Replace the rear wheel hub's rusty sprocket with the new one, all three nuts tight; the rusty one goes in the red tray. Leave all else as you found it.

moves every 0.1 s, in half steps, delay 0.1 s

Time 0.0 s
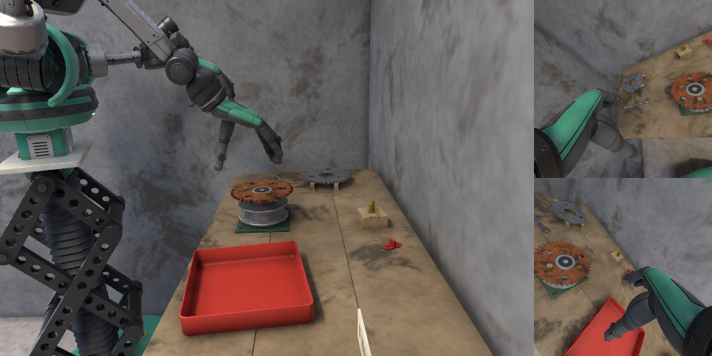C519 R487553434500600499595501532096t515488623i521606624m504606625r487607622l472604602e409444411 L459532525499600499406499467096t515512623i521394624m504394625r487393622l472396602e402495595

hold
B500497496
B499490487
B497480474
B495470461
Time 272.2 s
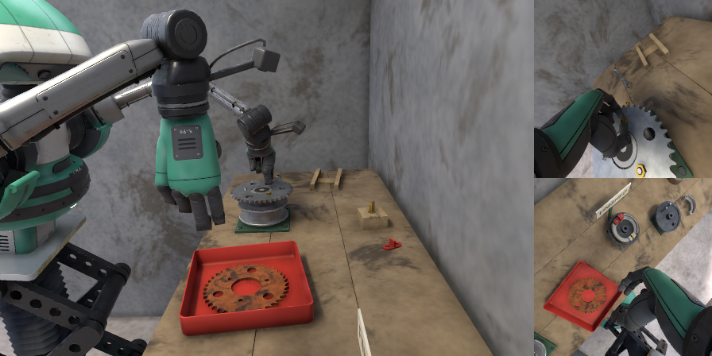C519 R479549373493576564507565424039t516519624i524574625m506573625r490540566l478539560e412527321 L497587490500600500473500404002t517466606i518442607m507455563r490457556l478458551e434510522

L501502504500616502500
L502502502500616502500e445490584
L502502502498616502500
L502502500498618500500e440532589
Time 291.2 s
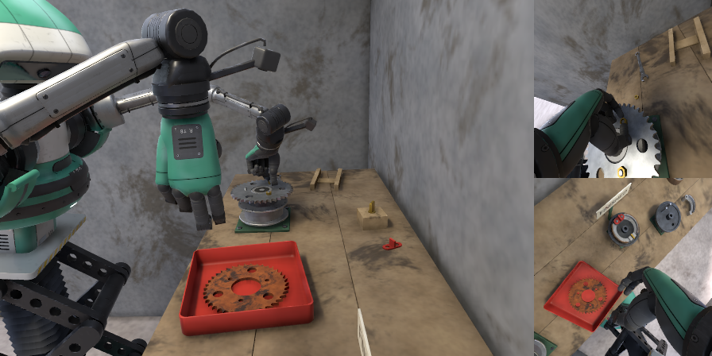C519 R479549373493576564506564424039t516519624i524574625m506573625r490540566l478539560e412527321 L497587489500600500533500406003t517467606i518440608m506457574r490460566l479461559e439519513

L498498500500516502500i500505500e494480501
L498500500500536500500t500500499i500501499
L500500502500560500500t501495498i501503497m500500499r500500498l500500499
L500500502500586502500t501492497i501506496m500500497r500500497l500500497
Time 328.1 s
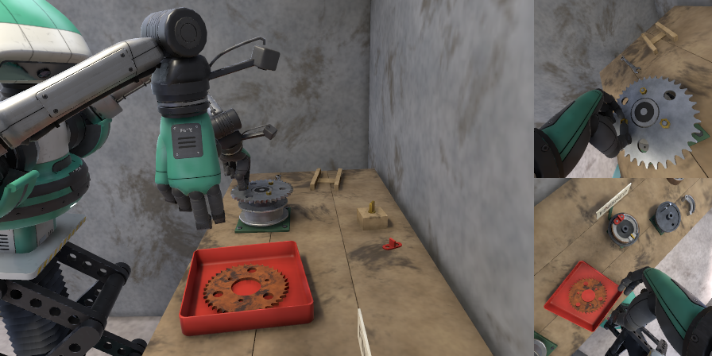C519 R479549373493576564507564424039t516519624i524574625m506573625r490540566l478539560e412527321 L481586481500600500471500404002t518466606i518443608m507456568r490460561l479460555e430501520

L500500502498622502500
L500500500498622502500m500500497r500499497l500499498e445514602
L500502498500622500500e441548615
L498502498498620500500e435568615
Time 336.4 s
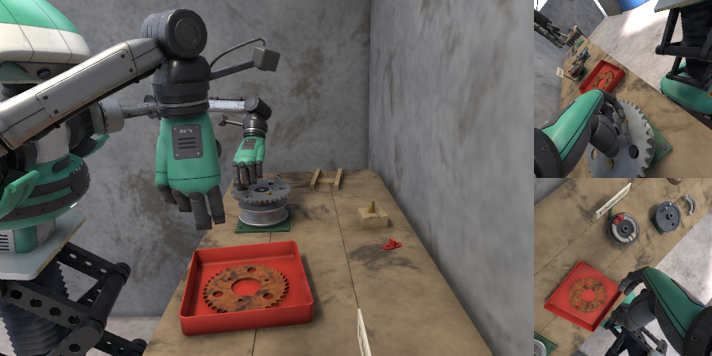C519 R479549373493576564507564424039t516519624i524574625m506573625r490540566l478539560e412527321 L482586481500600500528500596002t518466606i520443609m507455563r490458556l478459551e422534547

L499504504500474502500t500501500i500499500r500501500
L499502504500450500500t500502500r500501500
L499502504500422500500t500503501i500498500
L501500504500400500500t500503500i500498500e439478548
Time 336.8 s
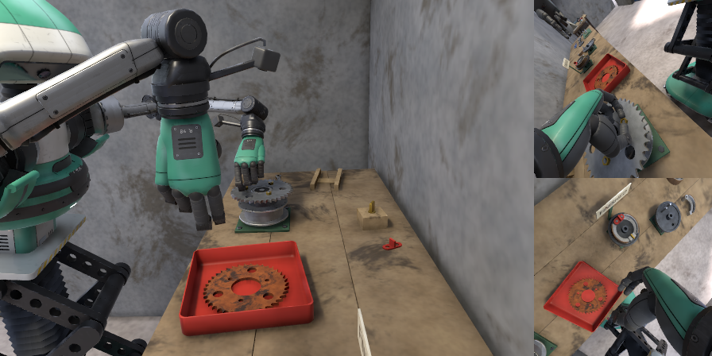C519 R479549373493576564506565424039t516519624i524574625m506573625r490540566l478539560e412527321 L482587482500600501505499600004t518467606i520441609m507455563r490458556l478459551e416534553

L499498504498396500500t500505501i500494500m500501502r500500501l500501501
L498498502498402498500t500502500i499494499m500501505r500501502l501502503
L498500500500406500500i499495499m500502507r500501506l500502505
L500498498500408500500i498499499m500501507r500501505
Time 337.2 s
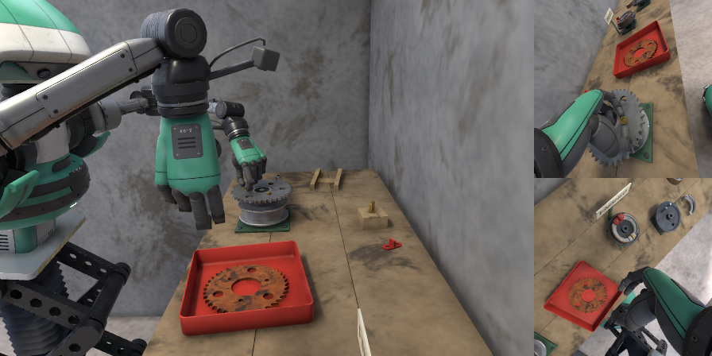C519 R479549373493576564507564424039t516519624i524574625m506573625r490540566l478539560e412527321 L482587482499600500440499580011t518472607i520435608m507456566r490459558l479460553e407529559

L500498500500406500500m499500506
L498498500500402498500r500500502l501500502
L500498500502396498500m500500502r500500502
L500498500502390500500i500501500m500500501r500500502l501500502
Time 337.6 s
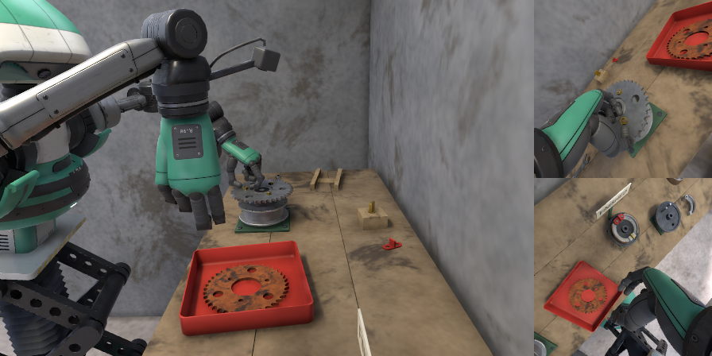C519 R479549373493576564507564424039t516519624i524574625m506573625r490540566l478539560e412527321 L481586482499600500403499526010t518471607i518435608m506456573r490460563l479461557e410527557

L500498500502386500500r500500502l500500502e573486441
L500498498502384500500r500500502
L498498498502384500500e578492419
L495502497502384502500e574494410
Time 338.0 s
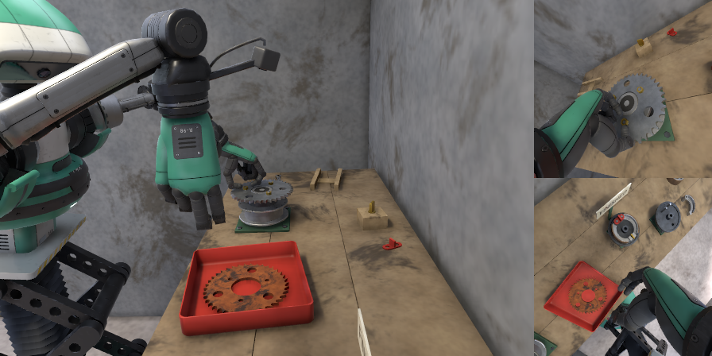C519 R479549373494576564507564424039t516519624i524574625m506573625r490540566l478539560e412527321 L481586482500600499414500450010t518471607i518435608m506457574r490460565l479461559e424526544

L495500497502386502500e563468404
L497498497502398502500e546448410
L498498498502416502500e529446426
L498498498500448502500
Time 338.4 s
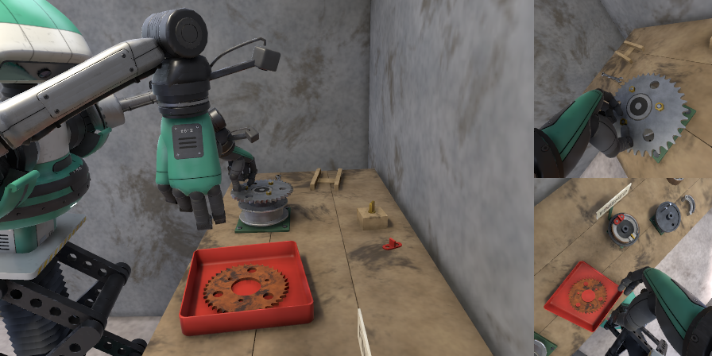C519 R479549373493576564507564424039t516519624i524574625m506573625r490540566l478539560e412527321 L481586481500600500470500405010t518471607i518435608m506457574r490460566l479461559e434518528

L498498500500478502500e504486483
hold
hold
hold
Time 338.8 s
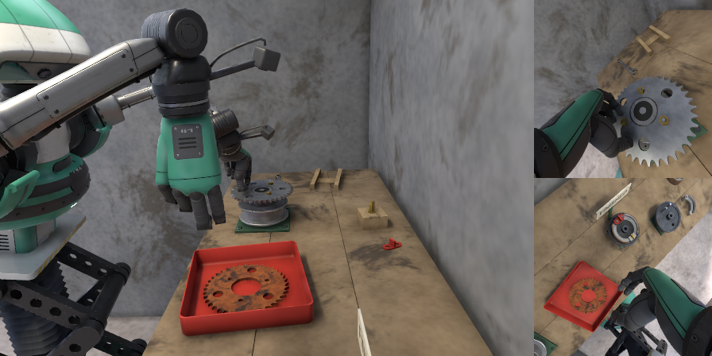C519 R479549373493576564507564424039t516519624i524574625m506573625r490540566l478539560e412527321 L481586482500600500486500401010t518471607i518435608m506457574r490460566l479461559e434516525

L500500500500516500500t500496500i500504500e494480501
L500502500500530500500t500495500i500505500e487470507
L498500502500526500500
L498496500500514500500i501505500
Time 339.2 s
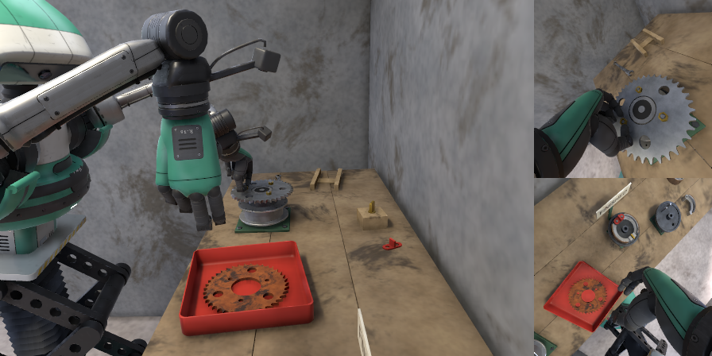C519 R479549373493576564506565424039t516519624i524574625m506573625r490540566l478539560e412527321 L481586481499600500473500404005t518467607i518439608m506457574r490460566l479461559e432512526

L498500500500508500500i501505500
L500500500500506500500t500504500i501505500
L502500502500508500500t500501499i500501499
L500500500500516500500t500498498i500503497m500500499r500500498l500500499
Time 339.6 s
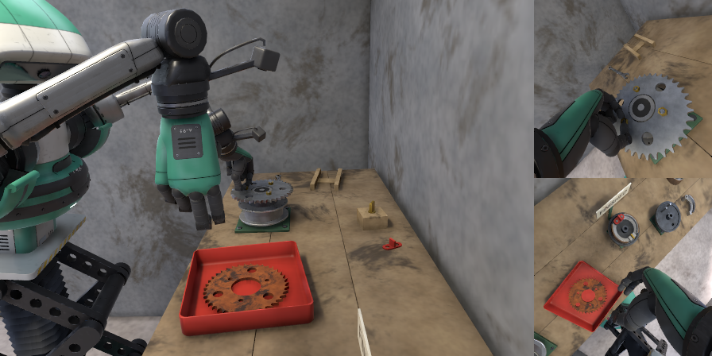C519 R479549373493576564507564424039t516519624i524574625m506573625r490540566l478539560e412527321 L480586482500600500468500405002t518467607i519442608m506457574r490460566l479461559e432512527

L500500500500536500500m500500497r500500497l500499498
L500500502500560500500t500496499i500503499l501500497
L501500504500588500500i501505499m500500497r500500497l501499497
L503500503498608502500t500496498i501505498m500500497r500500497
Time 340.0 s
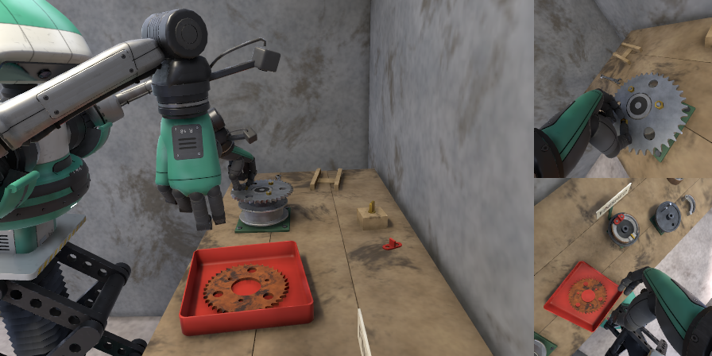C519 R479549373493576564507565424039t516519624i524574625m506573625r490540566l478539560e412527321 L481586482500600500440500420002t518467606i518442607m506456571r490460563l479461557e427511535

L503502503498618502500t500494497i501506497m500500497l500499498e430512589
L500502502498620500500t500493497i501507497m500500497r500499498l500500498
L500502502500616498500e426522574
L500504502498610500500t500492496i501508496m500500497r499499498l500499498
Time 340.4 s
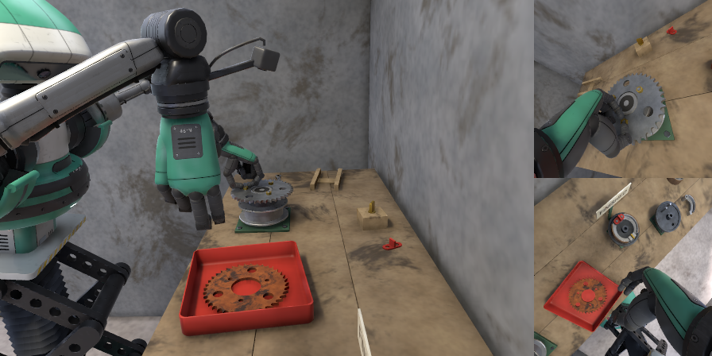C519 R479549373493576564507565424039t516519624i524574625m506573625r490540566l478539560e412527321 L481586482499600500401499488002t518467607i518443608m506456567r491459560l479460554e413514552

L500504502498600500500
L500504502498588500500m500500497r500499497l500499498e472516523
L498504502498582500500
L500504502498580500500
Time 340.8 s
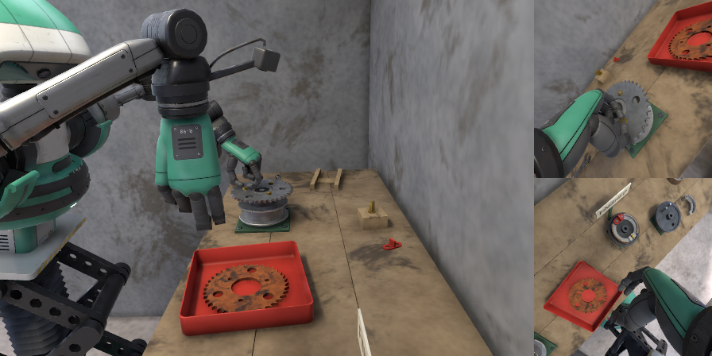C519 R479549373494576564506565424039t516519624i524574625m506573625r490540566l478539560e412527321 L482586482499600501415499553002t518466606i518443608m506456564r490458557l478459552e407518557

L500504500498580500500m500499499r499499499l500499499e510556506
L498504500498582500500e520572500
L498504500498592502500e534572486
L498504500498608502500
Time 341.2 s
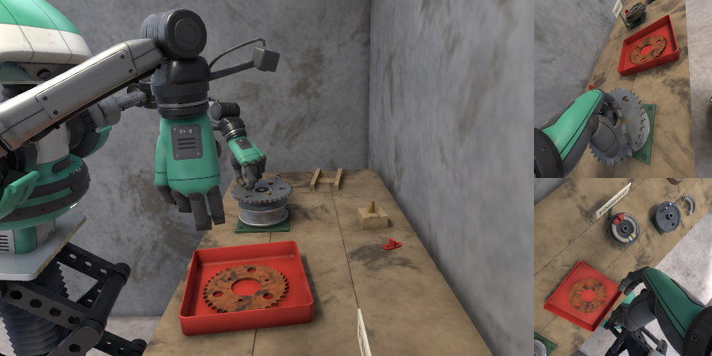C519 R479549373494576564507564424039t516519624i524574625m506573625r490540566l478539560e412527321 L482586482500600501450499587002t518466606i518442608m506456563r490457556l478458551e409526557

L498504498498606500500
L498504498498590500500
L498504498498558502500
L498504500
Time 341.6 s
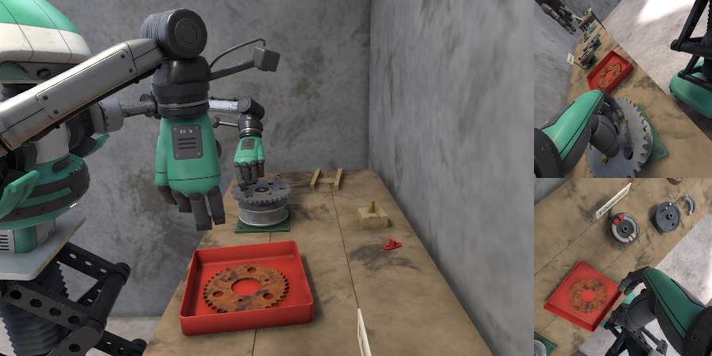C519 R479549373493576564507564424039t516519624i524574625m506573625r490540566l478539560e412527321 L482586481501600500517500599002t518466606i518442608m506455563r489457556l478458551e420534550

L498504500500506502500
hold
hold
L500500500500500500500
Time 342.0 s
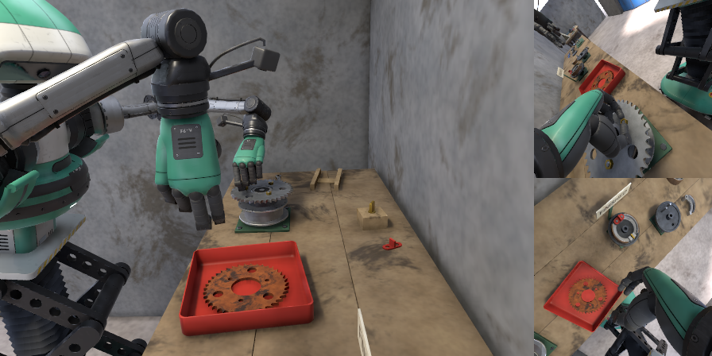C519 R479549373493576564507564424039t516519624i524574625m506573625r490540566l478539560e412527321 L482587481500600500528500596002t517466606i518442608m506455563r489457556l478458551e422535547

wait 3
L500502500500498502500t500494497i501506497
L498504500500492502500t500498499i500502499
L498504502500474502500t500501500i500499500
L500504502500452502500t500502500
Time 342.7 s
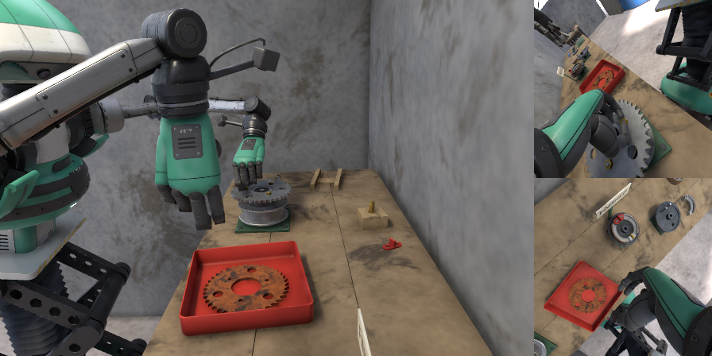C519 R479549373494576564507564424039t516519624i524574625m506573625r490540566l478539560e412527321 L481587481500600500524500597002t517466606i518442608m506455563r489457556l478458551e421535549

L501502504500422502500t501503500i500498500
L499500504500400500500t500503501i499497500e439478548
L499496504500396498500t500504500i499495500
L498496502500402498500t500502500
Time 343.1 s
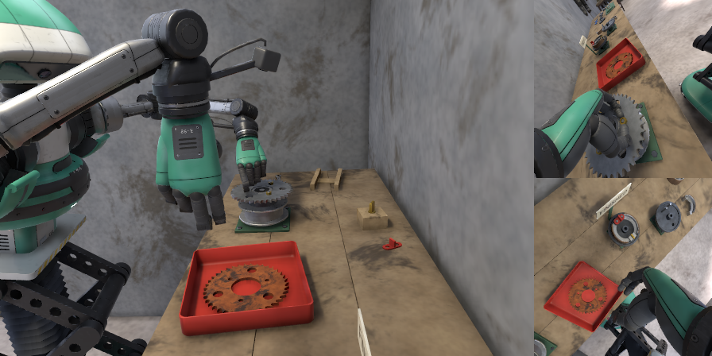C519 R479549373493576564507565424039t516519624i524574625m506573625r490540566l478539560e412527321 L482587482499600501469499595007t517470607i518439608m506455563r489457556l478458551e410531557

L500498500498406500500
L500498500498408500500i500499500m500501505r500501502l501502503
L500498500500406500500m500502507r500502506l500501503
L498498500502402500500m500501508r500501504l500501504
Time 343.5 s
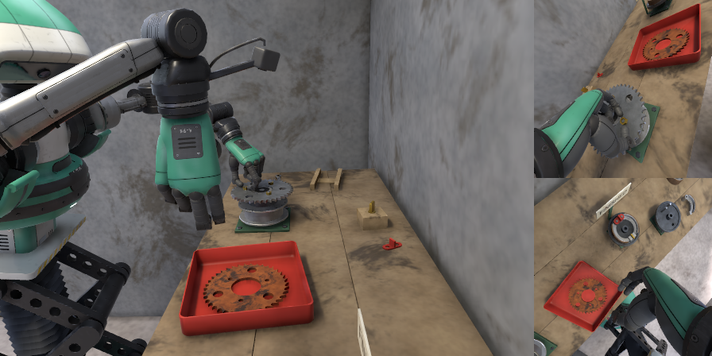C519 R479549373493576564506564424039t516519624i524574625m506573625r490540566l478539560e412527321 L482586482499600500418499557010t517471606i518436608m506456566r490458557l478459552e407528559

L498498500502398500500m500500506l500501502
L500498500502392500500m500499504r500500502l501503504
L500500500502386500500m500500502l501502503e573488441
L500500500502384500500m500500501r500500502l501501503
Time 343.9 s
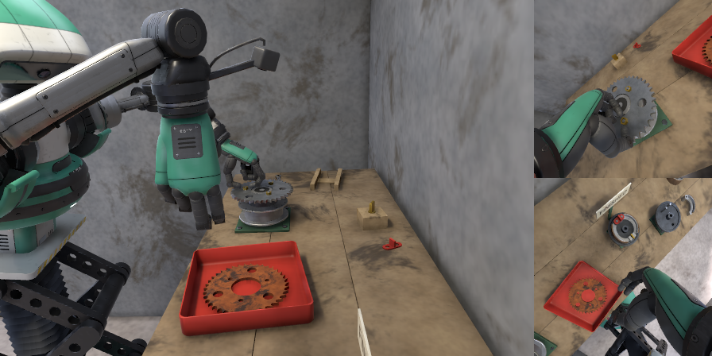C519 R479549373494576564507564424039t516519624i524574625m506573625r490540566l478539560e412527321 L481586482499600499401499488010t517471606i518435608m506457573r490459562l478461557e416527552

L500498498504382499500m500500501r500500502
L497500497502382502500r500500502e575496412
L495500497502384502500r500500502l500499501e563464404
L496500499502398502500e545448414
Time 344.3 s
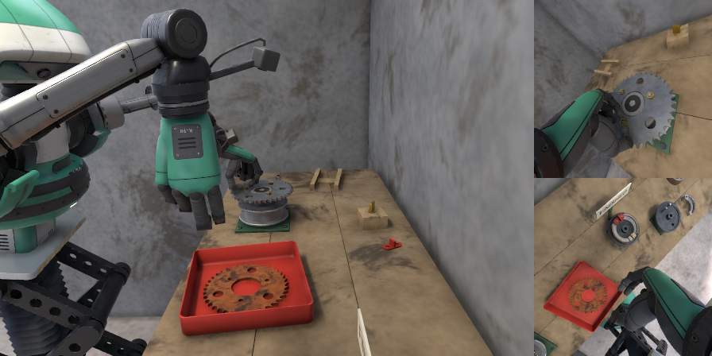C519 R479549373493577564506564424039t516519624i524574625m506573625r490540566l478539560e412527321 L481586482500600499440499420010t517471606i518435608m506457574r490459564l479462559e430524536

L498496498502418502500r500501501e530446424
L498498498502448502500e517466449
hold
hold
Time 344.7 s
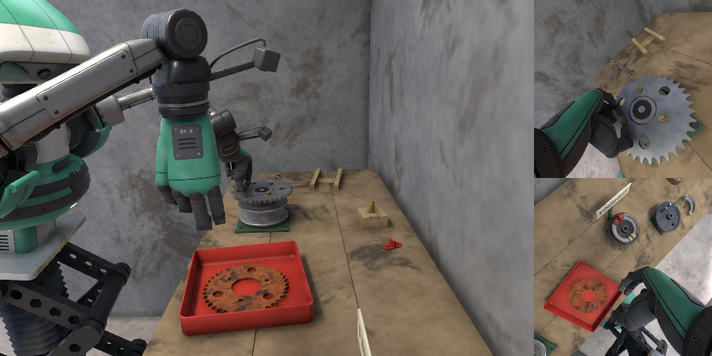C519 R479549373494576564507564424039t516519624i524574625m506573625r490540566l478539560e412527321 L481586481500600500485500401010t517471606i518435608m506457574r490460566l478461559e434516525

hold
L498500500
hold
hold
